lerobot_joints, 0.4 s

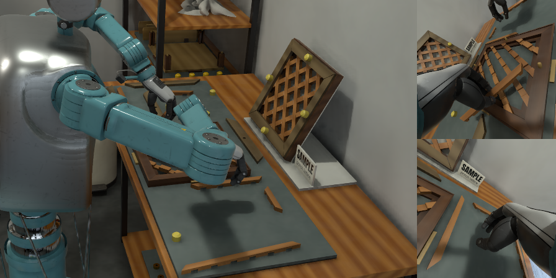R joints 91 50 -95 131 40 -95 108, 474 -213 83, 0 1 -100, 90 -43 0, 26, tips 15 27 124, 22 67 125, 4 67 125. L joints 97 61 -103 137 48 -52 48, 418 152 82, 0 1 -100, -75 66 0, 11, tips 15 -33 124, 21 -59 125, 4 -59 125. Torso joints 220. Base. Camera -177 -1454 965, 38 79 -48, 92 -39 8
{"right_j1.pos": 90.7, "right_j2.pos": 50.0, "right_j3.pos": -95.0, "right_j4.pos": 130.6, "right_j5.pos": 40.4, "right_j6.pos": -95.1, "right_j7.pos": 107.5, "right_grip.pos": 27, "right_thumb_x.pos": 15.2, "right_thumb_y.pos": 26.6, "right_thumb_z.pos": 124.2, "right_index_x.pos": 21.5, "right_index_y.pos": 67.5, "right_index_z.pos": 125.3, "right_middle_x.pos": 4.1, "right_middle_y.pos": 66.9, "right_middle_z.pos": 125.4, "left_j1.pos": 96.5, "left_j2.pos": 61.0, "left_j3.pos": -103.3, "left_j4.pos": 136.8, "left_j5.pos": 47.9, "left_j6.pos": -51.9, "left_j7.pos": 47.7, "left_grip.pos": 12, "left_thumb_x.pos": 15.0, "left_thumb_y.pos": -33.0, "left_thumb_z.pos": 124.2, "left_index_x.pos": 20.9, "left_index_y.pos": -59.1, "left_index_z.pos": 125.5, "left_middle_x.pos": 3.6, "left_middle_y.pos": -59.1, "left_middle_z.pos": 125.5, "t1.pos": 219.5, "forward.pos": 0.0, "left.pos": 0.0, "turn_left.pos": 0.0}

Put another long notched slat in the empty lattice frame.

{"right_j1.pos": 87.7, "right_j2.pos": 61.7, "right_j3.pos": -91.2, "right_j4.pos": 128.6, "right_j5.pos": 45.2, "right_j6.pos": -104.4, "right_j7.pos": 121.9, "right_grip.pos": 26, "right_thumb_x.pos": 15.2, "right_thumb_y.pos": 26.7, "right_thumb_z.pos": 124.2, "right_index_x.pos": 21.6, "right_index_y.pos": 67.6, "right_index_z.pos": 125.3, "right_middle_x.pos": 4.1, "right_middle_y.pos": 66.4, "right_middle_z.pos": 125.3, "left_j1.pos": 93.1, "left_j2.pos": 49.3, "left_j3.pos": -103.5, "left_j4.pos": 131.5, "left_j5.pos": 45.5, "left_j6.pos": -50.1, "left_j7.pos": 46.5, "left_grip.pos": 0, "left_thumb_x.pos": 16.0, "left_thumb_y.pos": -46.5, "left_thumb_z.pos": 119.7, "left_index_x.pos": 20.4, "left_index_y.pos": -50.4, "left_index_z.pos": 122.6, "left_middle_x.pos": 3.9, "left_middle_y.pos": -54.3, "left_middle_z.pos": 123.5, "t1.pos": 220.0, "forward.pos": 0.1, "left.pos": 0.0, "turn_left.pos": 0.0}
